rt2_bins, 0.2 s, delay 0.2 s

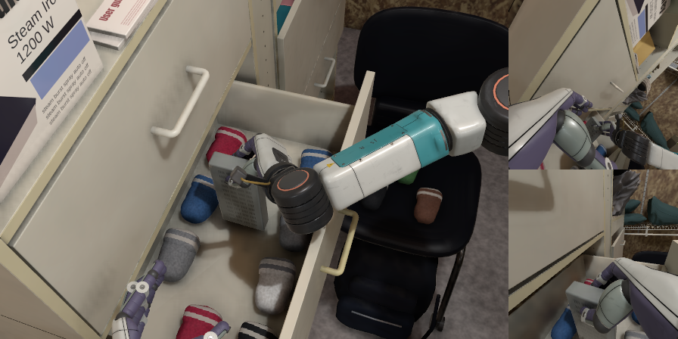R 636 -101 189, 59 34 -73, 57 -82 8, 25, tips 15 23 122, 21 63 123, 4 62 123, -12 60 119, -28 59 108. L 440 122 336, 9 -98 -17, -100 -8 -5, 93, tips 15 10 122, 21 -103 119, 4 -105 123, -13 -106 119, -28 -101 98. Camera 170 184 970, 46 -32 -83, -66 -75 -8

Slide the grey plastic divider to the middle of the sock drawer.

0 122 139 126 128 128 128 226 128 128 128 128 128 128 128 128 128 128 128 128 128 128 128 128 128 128 128 128 128 0 128 128 128 128 128 128 128 128 128 128 128 128 128 128 128
